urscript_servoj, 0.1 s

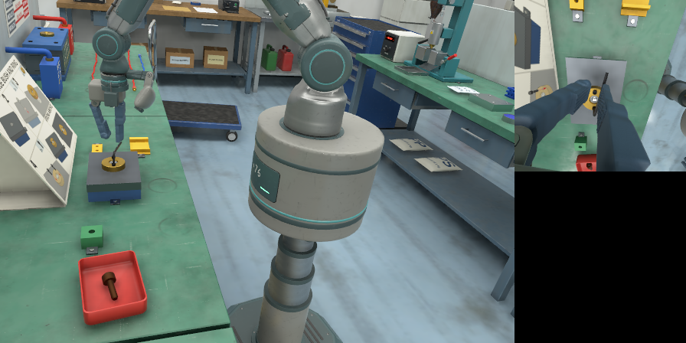R joints 28 40 109 0 31 -94, 490 -240 132, 0 0 -100, -92 40 0, 17. Torso joints 289. Camera 677 834 620, -45 -76 -47, -88 45 12
servoj([0.4816, 0.6912, 1.9082, 0.0050, 0.5421, -1.6482])
rq_move(207)
set_torso([0.289])

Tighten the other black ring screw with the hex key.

servoj([0.4859, 0.6891, 1.9419, 0.0041, 0.5116, -1.6514])
